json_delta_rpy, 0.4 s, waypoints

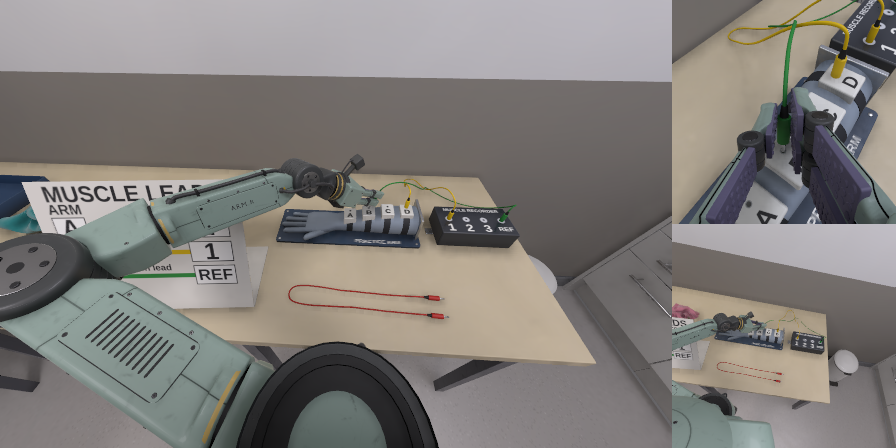R 720 -96 128, 45 -70 -56, -85 -53 -1, 11. Base. Camera 235 1 531, 68 1 -73, 1 -100 0

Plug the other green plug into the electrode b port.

{"arm": {"position": {"x": -5.8, "y": 8.9, "z": -4.9}, "rotation": {"roll": 0.5, "pitch": 0.2, "yaw": 0.0}, "grip": 0.00}, "base": {"forward": 0.1, "left": 0.2, "turn_left": 0.0}}
